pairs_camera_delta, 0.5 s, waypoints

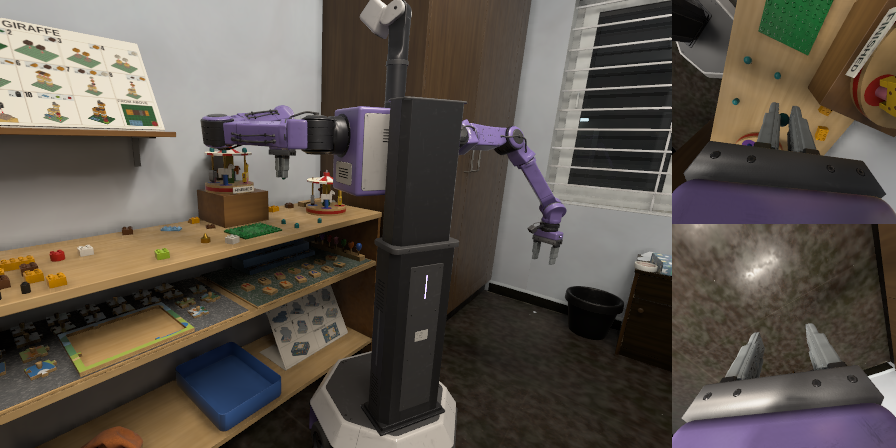R 855 143 1435, -2 97 25, -47 -23 85, 60. L -209 -192 1349, -5 98 21, -88 -14 45, 16. Base. Camera 1120, 3 -97 -24

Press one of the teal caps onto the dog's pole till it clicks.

R: position x=+0 y=+0 z=+0 | L: position x=+62 y=-44 z=+124 rotation rx=-5.6 ry=-58.3 rz=-15.5 grip=-16
